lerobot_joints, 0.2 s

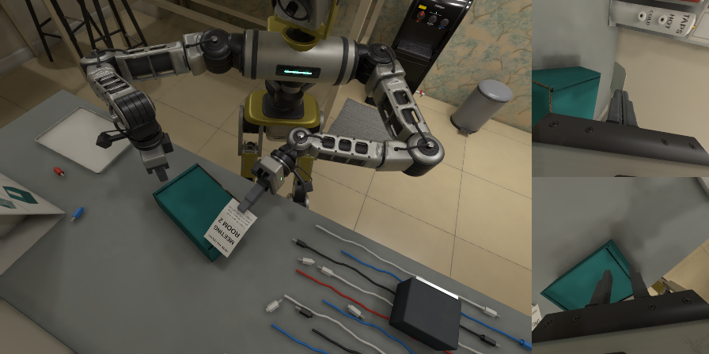R joints 63 76 -48 119 92 -107 -75, 354 -340 990, -1 0 -100, -90 -44 1, 30. L joints 81 17 -94 116 8 -62 -7, 461 -122 1019, 74 -60 -30, 24 -18 95, 0. Torso joints 388. Base. Camera 750 -112 1579, -56 6 -83, -1 100 8
{"right_j1.pos": 63.5, "right_j2.pos": 75.6, "right_j3.pos": -48.4, "right_j4.pos": 118.9, "right_j5.pos": 92.3, "right_j6.pos": -107.3, "right_j7.pos": -75.0, "right_grip.pos": 27, "left_j1.pos": 81.1, "left_j2.pos": 17.0, "left_j3.pos": -93.9, "left_j4.pos": 116.4, "left_j5.pos": 8.2, "left_j6.pos": -61.6, "left_j7.pos": -7.0, "left_grip.pos": 0, "t1.pos": 388.3, "forward.pos": 0.0, "left.pos": 0.0, "turn_left.pos": 0.0}

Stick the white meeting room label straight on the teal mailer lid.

{"right_j1.pos": 63.2, "right_j2.pos": 73.6, "right_j3.pos": -48.6, "right_j4.pos": 117.7, "right_j5.pos": 90.4, "right_j6.pos": -107.2, "right_j7.pos": -87.8, "right_grip.pos": 27, "left_j1.pos": 77.9, "left_j2.pos": 8.9, "left_j3.pos": -95.4, "left_j4.pos": 116.1, "left_j5.pos": 2.8, "left_j6.pos": -68.1, "left_j7.pos": -5.0, "left_grip.pos": 0, "t1.pos": 388.4, "forward.pos": 0.0, "left.pos": 0.0, "turn_left.pos": 0.0}
